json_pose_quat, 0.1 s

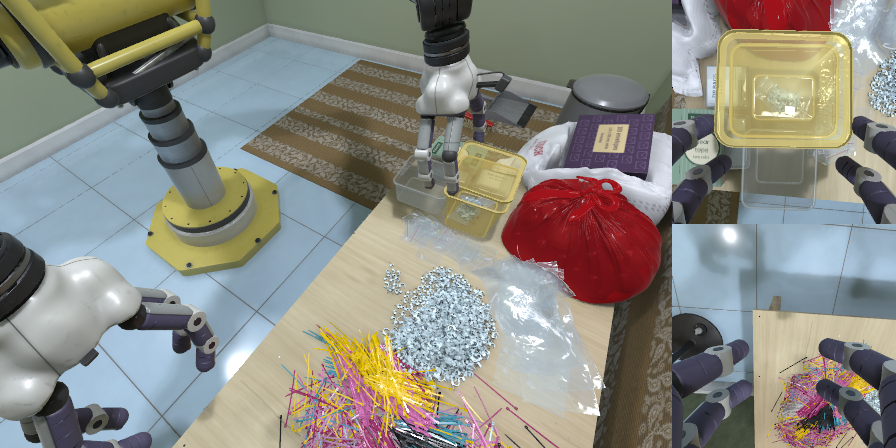R 786 -451 606, 17 3 -98, -14 99 0, 88, tips 30 -57 234, 29 57 235, -29 57 235, -29 -57 235. L 879 274 554, 26 3 -97, 13 -99 0, 168, tips 30 97 233, 29 -97 233, -29 -85 235, -29 85 235. Camera 1078 -365 1080, -45 46 -77, 78 63 -7
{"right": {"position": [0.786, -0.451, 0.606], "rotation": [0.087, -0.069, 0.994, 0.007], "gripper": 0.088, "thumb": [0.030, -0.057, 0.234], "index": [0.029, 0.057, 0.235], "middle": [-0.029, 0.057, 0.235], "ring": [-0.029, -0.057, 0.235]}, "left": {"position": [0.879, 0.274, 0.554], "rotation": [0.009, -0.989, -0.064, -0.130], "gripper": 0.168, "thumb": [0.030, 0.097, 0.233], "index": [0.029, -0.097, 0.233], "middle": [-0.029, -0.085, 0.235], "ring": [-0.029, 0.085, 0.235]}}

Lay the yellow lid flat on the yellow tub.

{"right": {"rotation": [0.088, -0.067, 0.994, 0.007]}, "left": {"position": [0.879, 0.274, 0.550], "rotation": [0.009, -0.989, -0.064, -0.131], "gripper": 0.153, "thumb": [0.030, 0.090, 0.234], "index": [0.029, -0.086, 0.235]}}
